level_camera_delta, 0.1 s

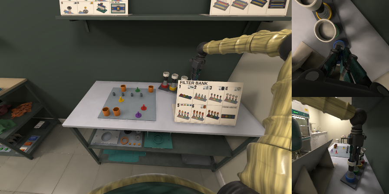R 411 460 809, 0 100 0, 93 0 36, 10. Base. Head -13 40. Camera 644, 0 64 76, 100 0 0

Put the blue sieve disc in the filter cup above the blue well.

R500495499500500500519
